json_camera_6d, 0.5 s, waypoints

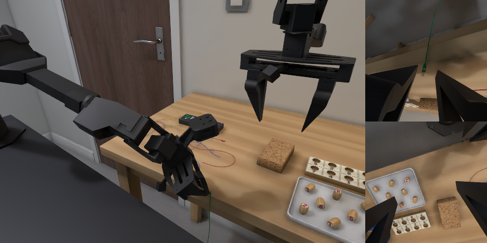R 165 -5 383, 4 89 46, -81 -24 54, 66. L 47 142 497, 62 62 48, -23 -44 87, 21. Camera 383, -2 -89 -46
{"right": {"position": [0.165, -0.005, 0.383], "rotation": [-0.591, 0.387, -0.707, -0.806, -0.244, 0.540], "gripper": 0.066}, "left": {"position": [0.047, 0.142, 0.497], "rotation": [-0.753, 0.645, 0.132, -0.226, -0.442, 0.868], "gripper": 0.021}}

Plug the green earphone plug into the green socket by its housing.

{"right": {"position": [0.165, -0.006, 0.382], "rotation": [-0.593, 0.380, -0.709, -0.804, -0.243, 0.543], "gripper": 0.066}, "left": {"position": [0.053, 0.152, 0.500], "rotation": [-0.733, 0.662, 0.153, -0.214, -0.439, 0.873], "gripper": 0.021}}
